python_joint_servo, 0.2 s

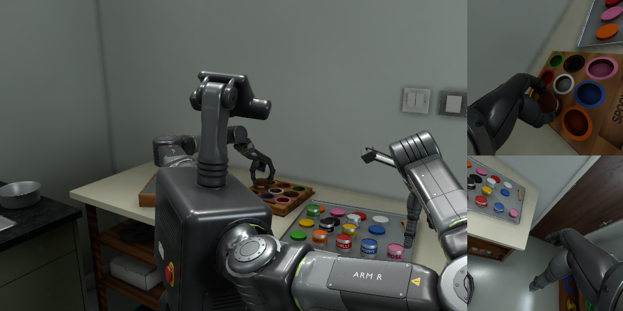R joints 119 60 -81 124 -90 81 -134, 416 -186 231, 0 0 -100, 94 34 0, 96, tips 15 -12 123, 21 106 124, 4 106 125, -13 107 122, -28 104 102. L joints 109 91 -104 74 102 -55 -20, 438 649 56, 0 0 -100, -100 -2 0, 44, tips 15 -17 124, 23 -76 125, 6 -77 125, -10 -43 56, -22 -42 51. Torso joints 237. Base. Camera -221 -781 646, 34 89 -29, 93 -36 -1
right.servo_j([2.082, 1.050, -1.421, 2.157, -1.571, 1.419, -2.332])
right.gripper.move(0.096)
right.move_thumb(0.015, -0.012, 0.123)
right.move_index(0.021, 0.106, 0.124)
right.move_middle(0.004, 0.106, 0.125)
right.move_ring(-0.013, 0.107, 0.122)
right.move_little(-0.028, 0.104, 0.102)
left.servo_j([1.906, 1.591, -1.809, 1.287, 1.774, -0.959, -0.354])
left.gripper.move(0.044)
left.move_thumb(0.015, -0.017, 0.124)
left.move_index(0.023, -0.076, 0.125)
left.move_middle(0.006, -0.077, 0.125)
left.move_ring(-0.010, -0.043, 0.056)
left.move_little(-0.022, -0.042, 0.051)
torso.move(0.237)
base.move(0.000, 0.000, 0.000)

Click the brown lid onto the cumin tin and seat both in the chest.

left.servo_j([1.893, 1.592, -1.817, 1.287, 1.783, -0.938, -0.360])
left.gripper.move(0.029)
left.move_thumb(0.017, -0.044, 0.117)
left.move_index(0.023, -0.063, 0.123)
left.move_middle(0.006, -0.064, 0.122)
left.move_ring(-0.010, -0.043, 0.055)
left.move_little(-0.021, -0.041, 0.051)
